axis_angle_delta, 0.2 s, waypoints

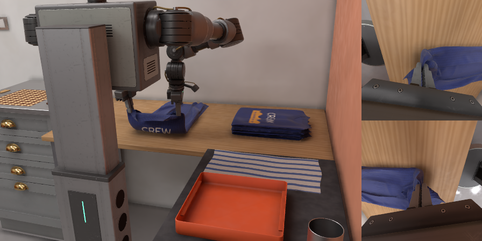R 432 -133 125, 22 5 -98, -95 -22 -22, 4. L 430 106 126, 22 -5 -97, 95 -21 23, 5. Base. Camera -1036 -642 628, 89 30 -33, 31 -95 -4

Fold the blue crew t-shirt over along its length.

right position: 0.8 -0.1 0.1; rotation: -0.03 -0.31 -0.95 3.2; gripper: 0.0
left position: 0.8 0.0 0.1; rotation: -0.02 -0.16 0.99 3.0; gripper: 0.7
